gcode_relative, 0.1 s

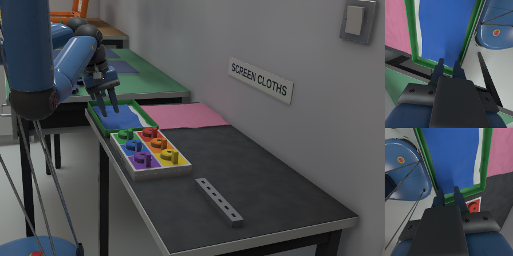R 311 51 69, 28 0 -96, 96 0 28, 26. L 312 232 68, 28 0 -96, -96 0 -28, 26. Base. Camera 31 -1161 472, 39 85 -34, 92 -39 7

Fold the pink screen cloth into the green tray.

T1 G91 G1 X7.1 Y0.0 Z1.0 A0.1 B0.5 C0.0 S29.4
T2 G91 G1 X6.9 Y0.1 Z1.0 A0.0 B0.5 C0.0 S29.3
